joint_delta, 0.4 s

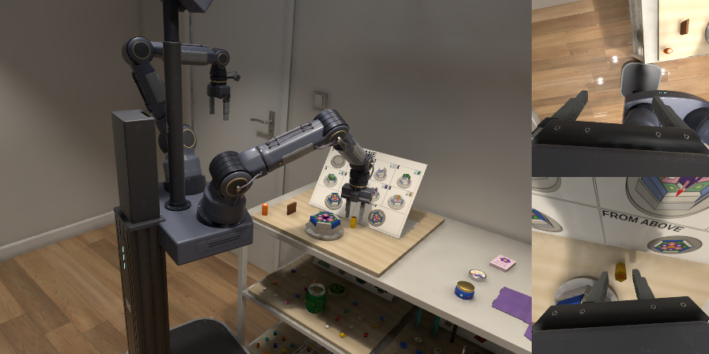R joints 9 62 10 66 -35 56 -12, 603 -221 69, 0 0 -100, 49 -87 0, 41. L joints 19 -19 21 112 -14 86 2, 270 268 400, 0 0 -100, 0 -100 0, 110. Torso joints 582. Base. Camera -514 -1208 776, 53 76 -36, 83 -56 4

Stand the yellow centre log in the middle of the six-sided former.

R500500501499499502496474
